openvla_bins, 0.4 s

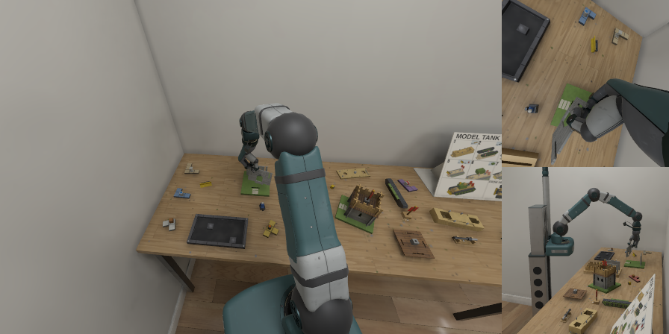R 19 14 862, 53 75 40, -72 15 68, 0, tips 35 36 106, 20 37 106, 6 43 74. Base. Camera 1552, 0 -70 -71

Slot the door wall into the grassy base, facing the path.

112 144 156 128 107 105 0 128 128 128 128 128 128 128 128 128 128 128 128
